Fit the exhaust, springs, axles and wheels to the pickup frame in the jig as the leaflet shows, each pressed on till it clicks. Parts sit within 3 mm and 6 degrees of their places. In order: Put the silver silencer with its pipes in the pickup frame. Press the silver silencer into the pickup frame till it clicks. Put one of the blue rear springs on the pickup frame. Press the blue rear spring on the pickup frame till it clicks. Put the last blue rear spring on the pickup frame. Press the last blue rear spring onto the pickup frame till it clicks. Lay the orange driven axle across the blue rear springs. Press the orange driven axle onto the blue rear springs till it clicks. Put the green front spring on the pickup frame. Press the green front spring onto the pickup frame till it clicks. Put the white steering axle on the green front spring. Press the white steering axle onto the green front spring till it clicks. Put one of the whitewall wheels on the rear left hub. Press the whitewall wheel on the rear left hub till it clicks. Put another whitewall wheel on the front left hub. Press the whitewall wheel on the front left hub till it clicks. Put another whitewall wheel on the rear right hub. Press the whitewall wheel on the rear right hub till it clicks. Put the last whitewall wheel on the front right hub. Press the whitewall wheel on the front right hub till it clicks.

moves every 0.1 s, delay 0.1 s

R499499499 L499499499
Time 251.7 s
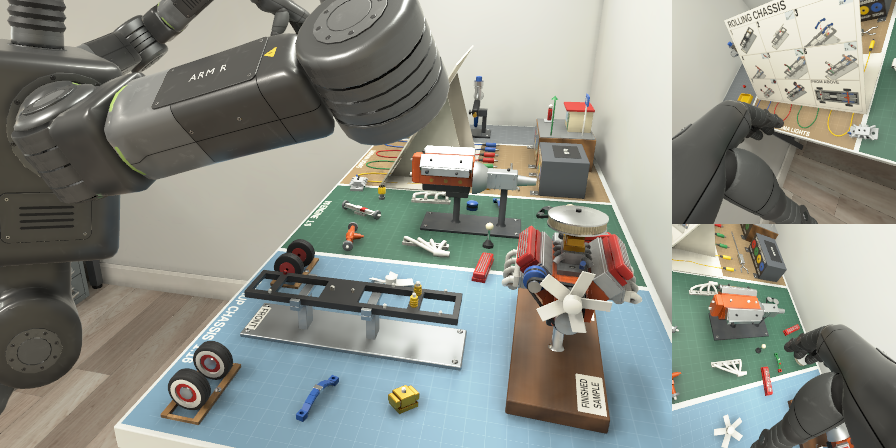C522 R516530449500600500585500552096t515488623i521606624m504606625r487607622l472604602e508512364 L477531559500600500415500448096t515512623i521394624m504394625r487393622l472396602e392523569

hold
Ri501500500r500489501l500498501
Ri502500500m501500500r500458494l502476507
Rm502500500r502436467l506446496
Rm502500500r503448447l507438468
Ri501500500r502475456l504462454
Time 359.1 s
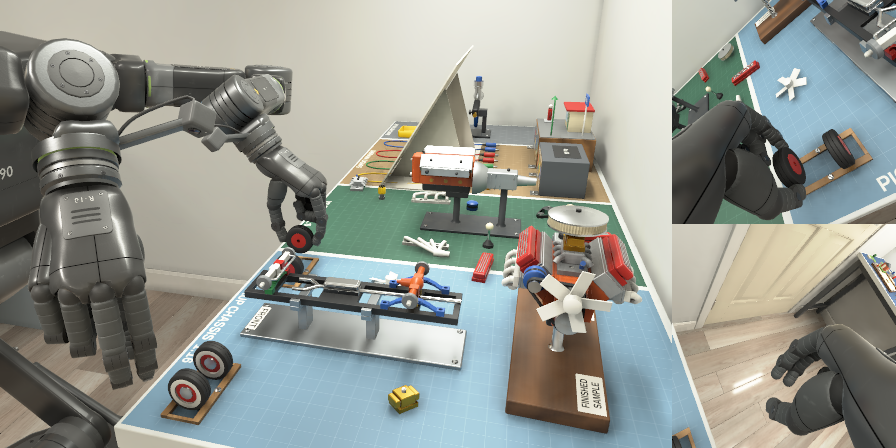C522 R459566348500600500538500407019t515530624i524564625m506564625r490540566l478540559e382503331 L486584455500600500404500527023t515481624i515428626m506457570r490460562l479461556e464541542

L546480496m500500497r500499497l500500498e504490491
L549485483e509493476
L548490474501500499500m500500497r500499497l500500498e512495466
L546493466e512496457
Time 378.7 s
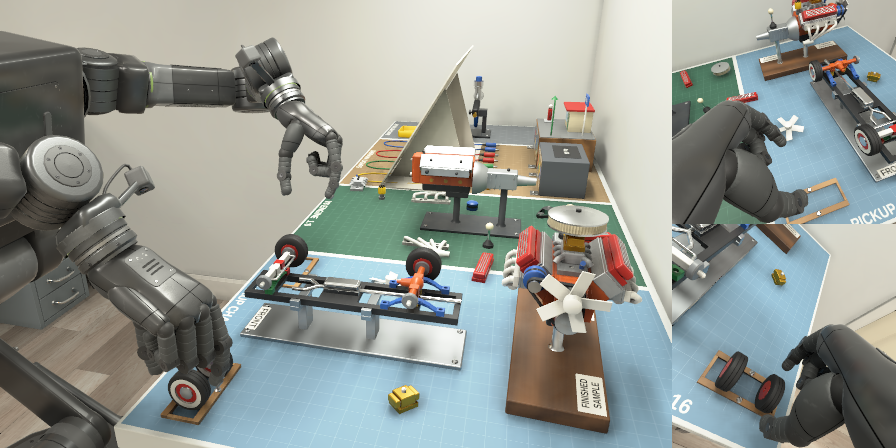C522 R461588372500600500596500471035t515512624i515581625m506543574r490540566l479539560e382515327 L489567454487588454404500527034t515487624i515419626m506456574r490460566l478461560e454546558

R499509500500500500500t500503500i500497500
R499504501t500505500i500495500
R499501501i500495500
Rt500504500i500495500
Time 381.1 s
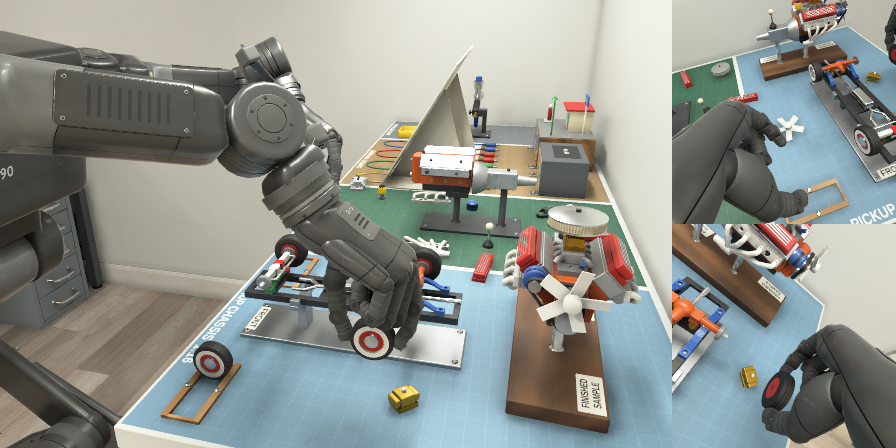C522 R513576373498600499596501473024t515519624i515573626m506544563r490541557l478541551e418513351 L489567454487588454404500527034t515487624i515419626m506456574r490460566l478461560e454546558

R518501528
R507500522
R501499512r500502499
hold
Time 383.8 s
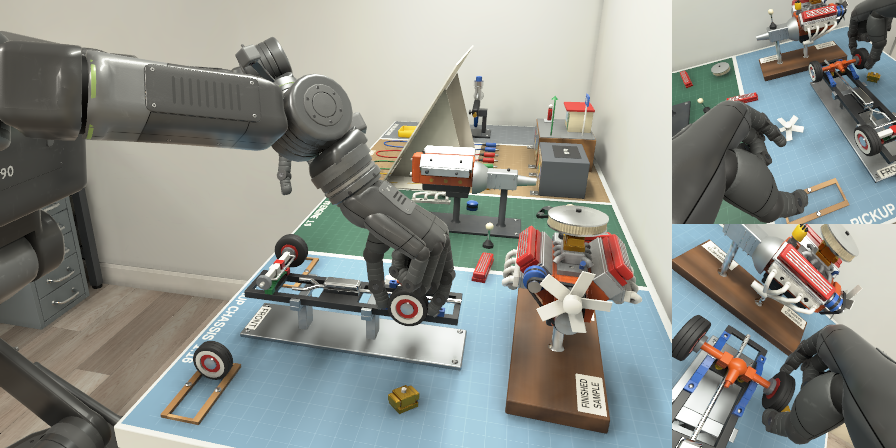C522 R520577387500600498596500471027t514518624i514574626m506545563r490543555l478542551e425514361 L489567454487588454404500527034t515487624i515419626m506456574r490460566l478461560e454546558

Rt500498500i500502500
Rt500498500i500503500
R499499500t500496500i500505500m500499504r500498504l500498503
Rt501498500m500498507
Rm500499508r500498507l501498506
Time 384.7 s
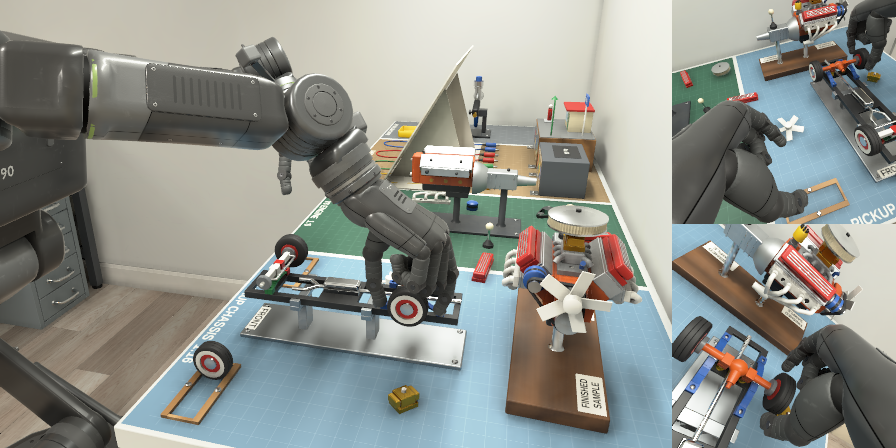C522 R520577387500600498596500471033t515513624i514580626m506543573r490541563l478540557e425514361 L489567454487588454404500527034t515487624i515419626m506456574r490460566l478461560e454546558

R490500482512500497500r500500502
R485501481520500494500l500500501
R481501489525500492500r500499501
R480500498526500491500r500499501l501500501
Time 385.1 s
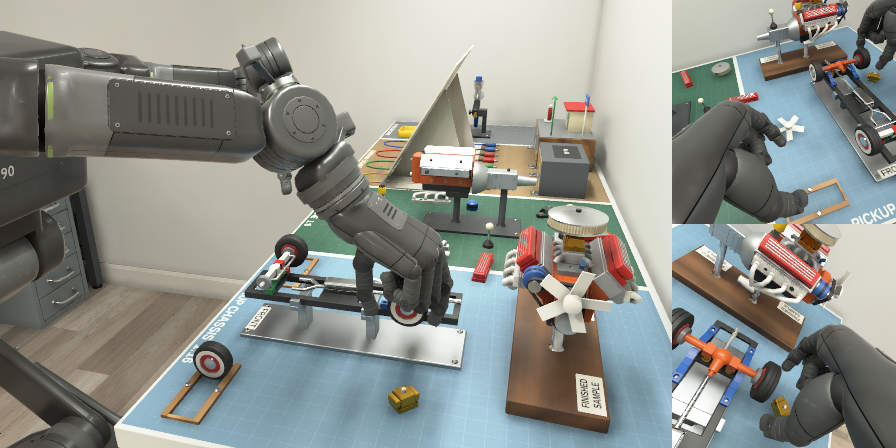C522 R516577381505598518596500471034t515513624i514580626m506543574r490541565l478540558e415518347 L489567454487588454404500527034t515487624i515419626m506456574r490460566l478461560e454546558

R481500504524500492500e472516472
R486500507517500495500
R494499509509500498500l500499501
R501500512
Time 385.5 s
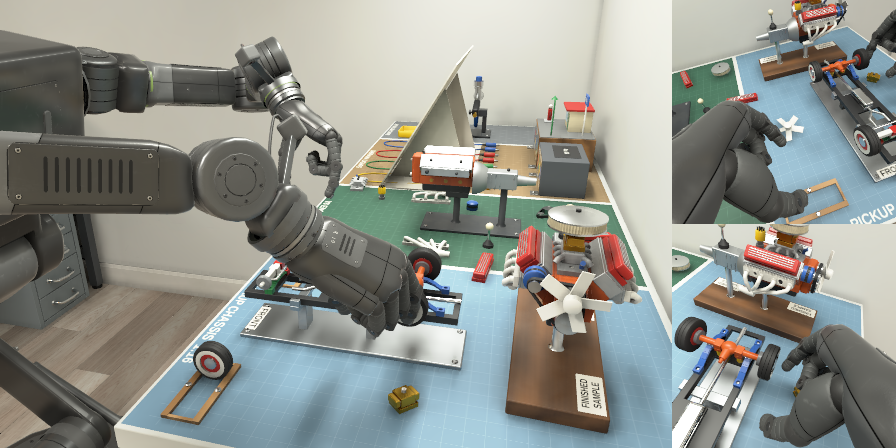C522 R510577384514588546596500471034t515513624i514580626m506543574r490540566l479540559e407523339 L489566454487588454404500527034t515487624i515419626m506456574r490460566l478461560e454546558

R504500514
R504499516i501501500
R505498520i502501500
R505498521i503500500
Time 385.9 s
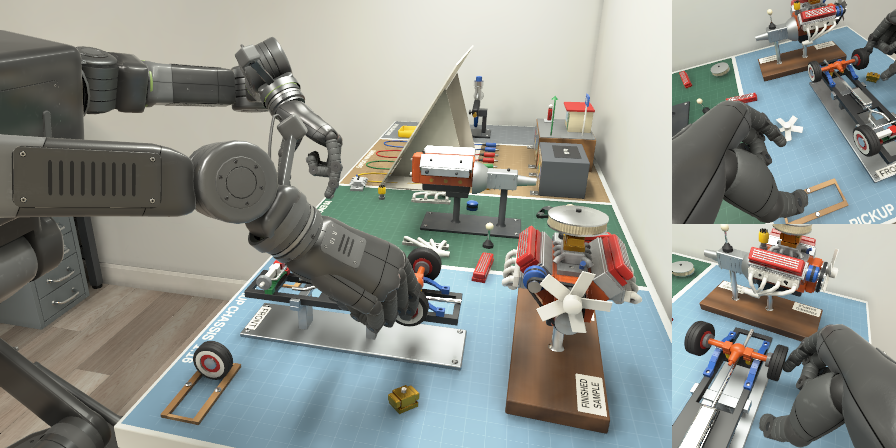C522 R510577386514588546595501469034t515513624i513581625m506543574r490540566l479539560e409523340 L489567453487588454404500528034t515487624i515419626m506456574r490460566l478461560e454546558

hold
R501498514i504501501
R498498505
R495498497
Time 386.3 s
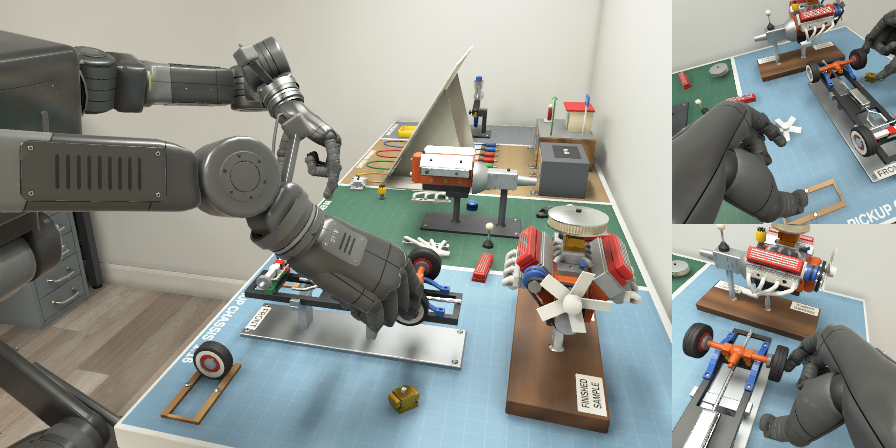C522 R511578386515588545594501467034t515513624i513580625m506543574r490540566l479539560e410522341 L488566453487588454404500528034t515487624i515419626m506456574r490460566l478461560e454546558

R494498489i505501501
R494498488
R496498491500499499500
Ri498500500
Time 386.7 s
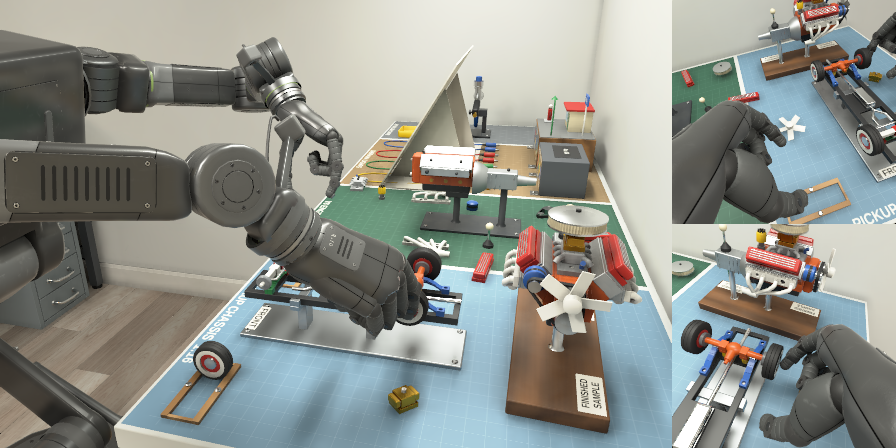C522 R510577384514588546595501470035t515513624i518581626m506543574r490540566l479539560e407524339 L489567455487588454404500527034t515487624i515419626m506456574r490460566l478461560e454546559

hold
hold
R494498489498500501500t500499500
R485496478495500502500
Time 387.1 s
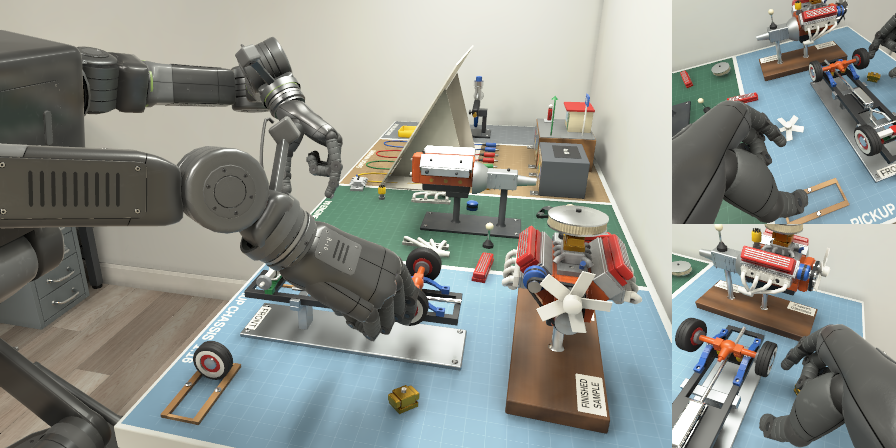C522 R509577382514588546596500470035t515513624i516581626m506543574r490540566l479539560e405524337 L489567454487588454404500527034t515487624i515419626m506456574r490460566l478461560e454546558

R469492473491499503500
R453491477487499504500
R444490488484499505500e462479484
R441492499483499505500
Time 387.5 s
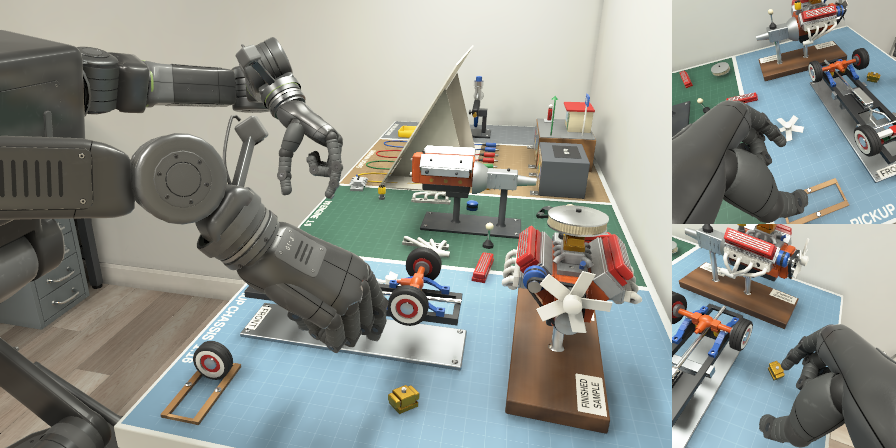C522 R495575371510594533596500471035t515512624i516581626m506543574r490540566l479539560e392518330 L489567454487588454404500527034t515487624i515419626m506456574r490460566l478461560e454546558

R442497511483499506500
R444502519483500506500
R454509527485500505500
R466513530488499504500
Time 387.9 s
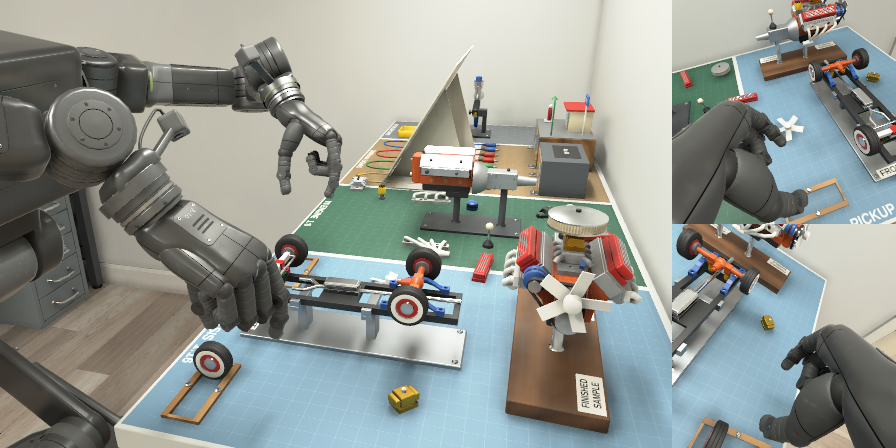C522 R471575375503599510596500471035t515512624i516581626m506543574r490540566l479539560e385514328 L489567454487588454404500527034t515487624i515419626m506456574r490460566l478461560e454546558

R482515528492499503500e520493509
R492513521496500502500
R497507512498500501500
hold
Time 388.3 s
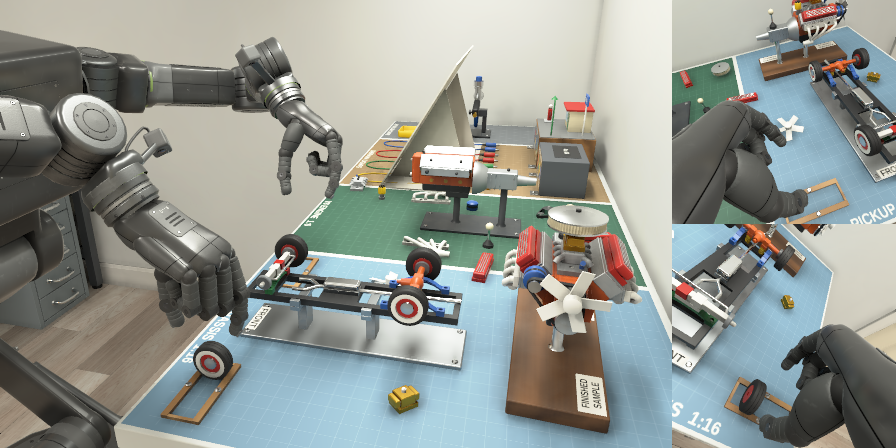C522 R465580384500600500596500472035t515512624i516581626m506543574r490540566l479539560e391513331 L489567454487588454404500527034t515487624i515419626m506456574r490460566l478461560e454546558

hold
hold
hold
hold
R500499501
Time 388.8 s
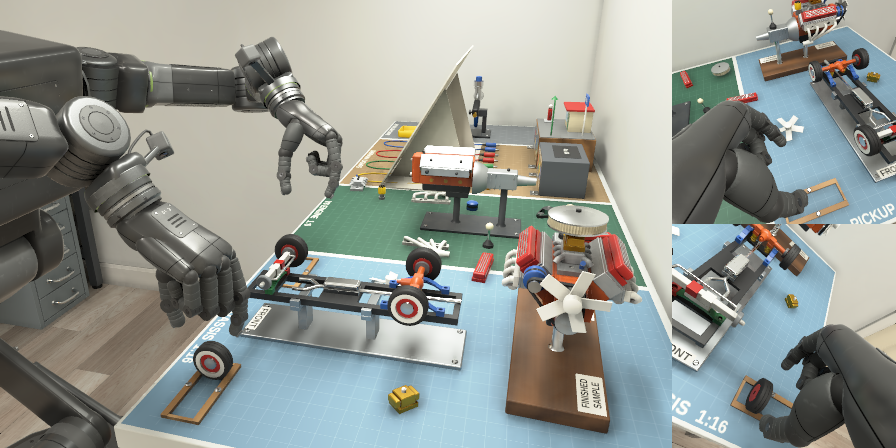C522 R464581385500600499596500472035t515512624i516581626m506543574r490540566l479539560e392513332 L489567454487588454404500527034t515487624i515419626m506456574r490460566l478461560e454546558

hold
hold
R499499501
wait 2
R500510500
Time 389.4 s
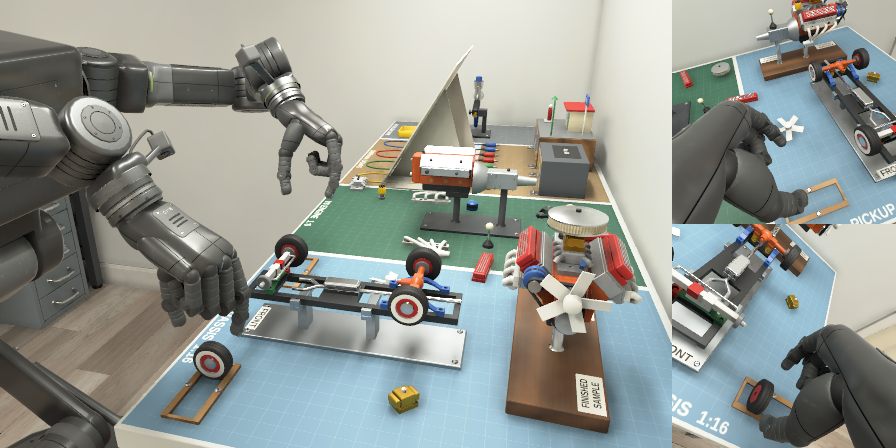C522 R464581385500600499596500472035t515512624i516581626m506543574r490540566l479539560e392512332 L489567454487588454404500527034t515487624i515419626m506456574r490460566l478461560e454546558

R500520500
R499524500
R499520500
R499514500 L499499500
